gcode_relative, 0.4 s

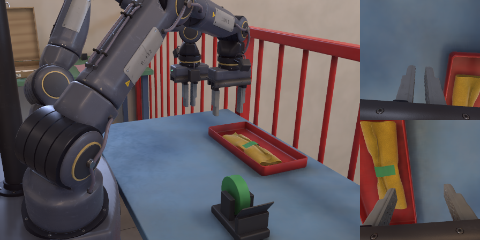R 527 91 142, 0 0 -100, -100 -4 0, 66. L 475 254 123, 0 0 -100, 100 0 0, 13. Base. Camera 46 -810 474, 33 88 -34, 94 -35 0

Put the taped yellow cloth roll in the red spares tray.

M2
